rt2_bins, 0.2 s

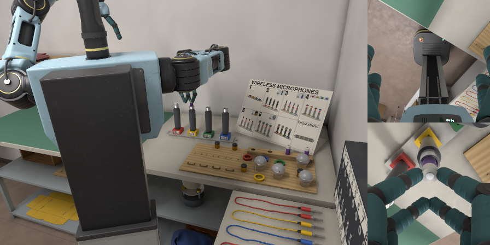R 583 -317 990, -2 0 -100, -94 -34 2, 12, tips 18 -13 131, 19 16 131, -19 6 128, -19 -6 128. L 482 38 1338, 0 0 -100, 0 -100 0, 112, tips 19 66 131, 19 -66 131, -19 -66 131, -19 66 131. Base. Camera -713 -133 1441, 91 -11 -40, -14 -99 -6

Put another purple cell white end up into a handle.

0 128 128 119 128 128 128 255 128 128 128 128 128 128 128 128 128 128 128 128 128 128 128 128 128 128 0 128 128 128 128 128 128 128 128 128 128 128 128 128 128 128
